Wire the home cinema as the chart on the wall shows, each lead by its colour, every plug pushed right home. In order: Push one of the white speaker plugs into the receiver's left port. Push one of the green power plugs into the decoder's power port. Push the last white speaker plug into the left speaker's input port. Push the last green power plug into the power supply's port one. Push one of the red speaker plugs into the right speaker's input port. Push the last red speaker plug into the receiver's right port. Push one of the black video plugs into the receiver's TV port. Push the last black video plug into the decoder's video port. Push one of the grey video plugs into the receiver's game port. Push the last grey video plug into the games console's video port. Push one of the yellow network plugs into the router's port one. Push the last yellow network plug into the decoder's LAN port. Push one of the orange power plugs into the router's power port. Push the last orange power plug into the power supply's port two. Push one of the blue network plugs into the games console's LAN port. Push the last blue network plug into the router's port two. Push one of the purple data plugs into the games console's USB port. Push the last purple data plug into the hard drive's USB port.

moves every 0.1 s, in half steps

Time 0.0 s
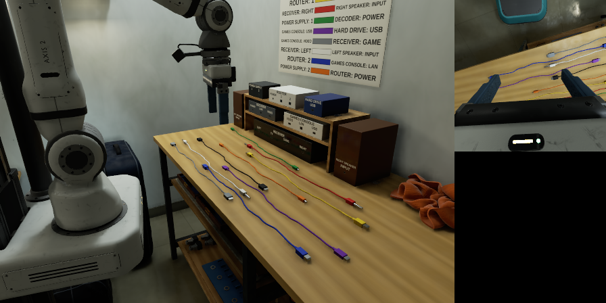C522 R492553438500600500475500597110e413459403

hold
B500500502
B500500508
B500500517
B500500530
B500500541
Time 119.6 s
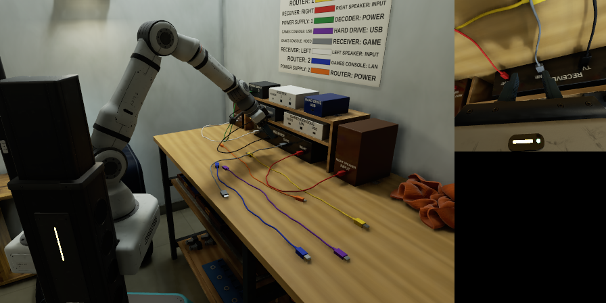C522 R542603550557581512479500598042e447505494

R450492431500540500500
R454502425500540500500
R455506422499540503500
R456510419499540503500
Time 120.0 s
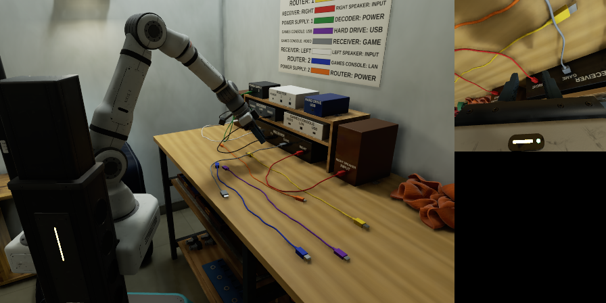C522 R531603533557582494510500599042e440500489

R455510418500542500500
R455510418500542500500
R455508418498540501500
R455508418499540503500
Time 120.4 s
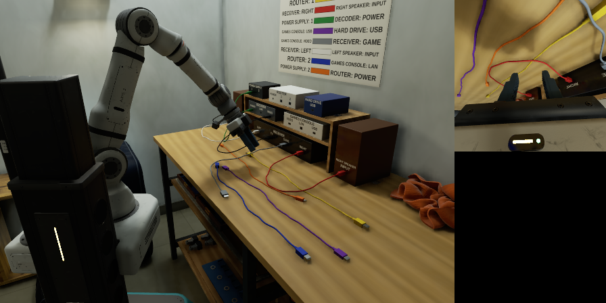C522 R521605516554582478538500592042e435497485

R454508420500540500500
R452510421500540500500
R452510421498540501500
R453508418499540503500
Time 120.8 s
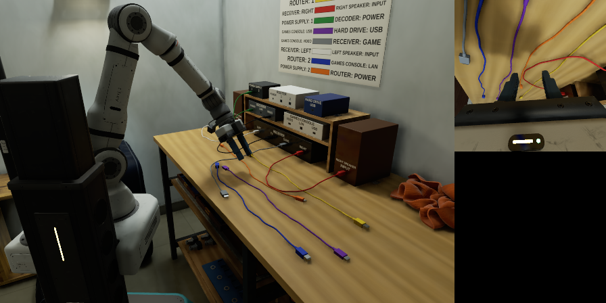C522 R513606502546582466560500580042e432495480

R454508420500540500500
R452508421500540500500
R450510422500540500500
R450508422501540502500
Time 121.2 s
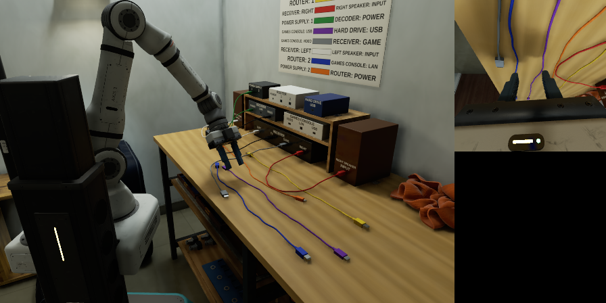C522 R502608484534582453582499558042e429493476

R450508422498540501500
R458506434498536501500
R466506445500528500500
R475504459500520500500
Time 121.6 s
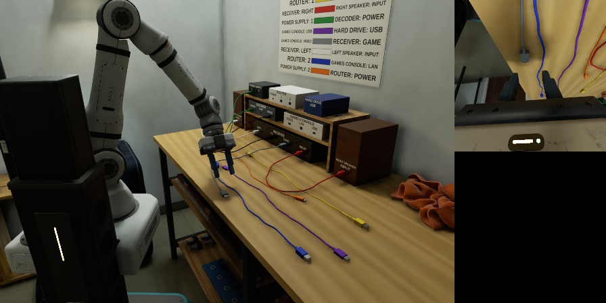C522 R493610471522582447593499538042e427492472

R481502471500514500500
R488502486498510501500
R494500492
R498500496500502500500
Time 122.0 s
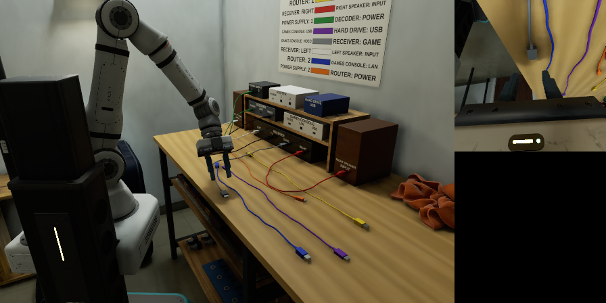C522 R491610468518582445595500532042e426492471

hold
hold
hold
R508534503500498500495
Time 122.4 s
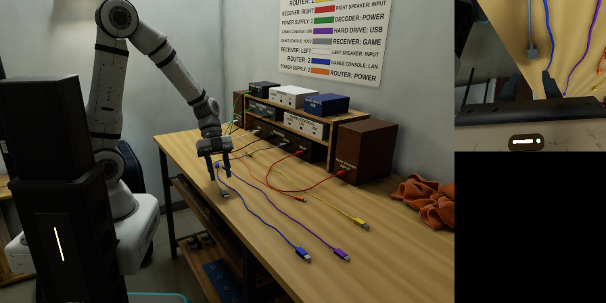C522 R491610468519582446595499532042e426492471

R513566503500496500500
R511568504
R504544503
R498524501
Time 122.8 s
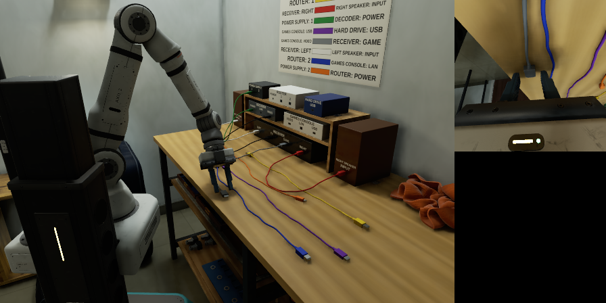C522 R493621468519582446594500533037e436495476

R500516500
hold
hold
hold
R500500500500500500463
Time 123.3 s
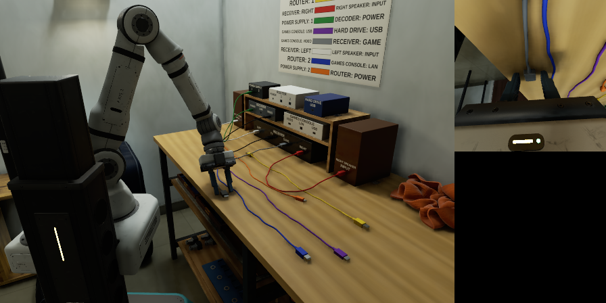C522 R493623468519582446594500533037e438496477

hold
hold
hold
hold
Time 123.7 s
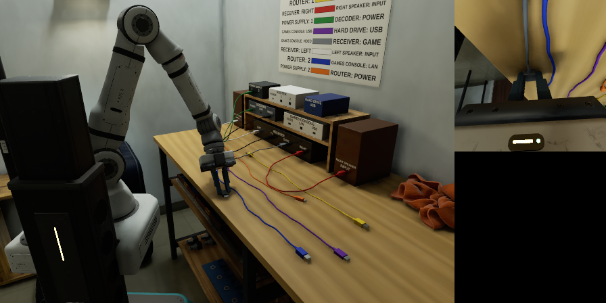C522 R493623468519582446594500533019e438496477

hold
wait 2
R503474505500498500500
R510452515500496500500
R521444534500484500500
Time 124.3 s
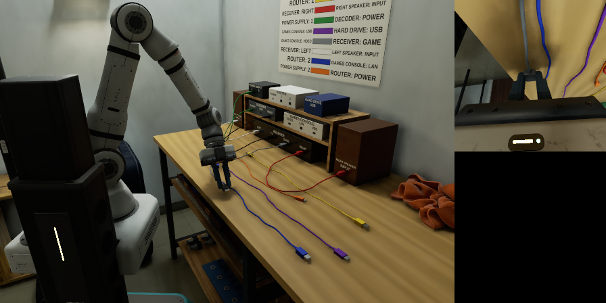C522 R494617470521582447594499535019e434495475

R535454552498470501500
R539462561498460501500
R540468563500458500500
R540474563502460499500
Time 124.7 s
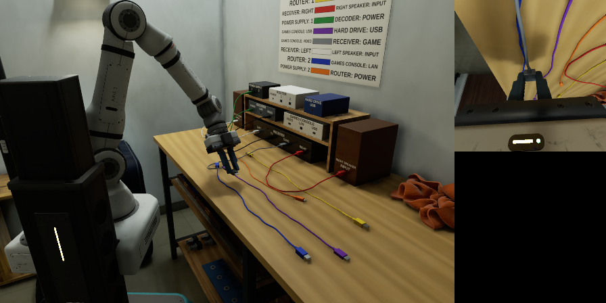C522 R501610481532582452583500556019e430493475

R540476563500460500500
R538474564500458500500
R538472564500458500500
R539474565501460497500
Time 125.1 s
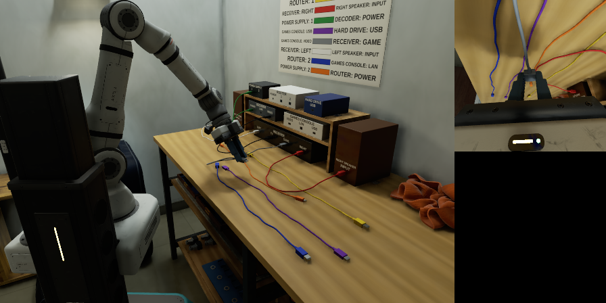C522 R510605496546582465560501580019e428493476

R539474565499460498500
R536474565500458500500
R536474565500458500500
R536474565502458499500
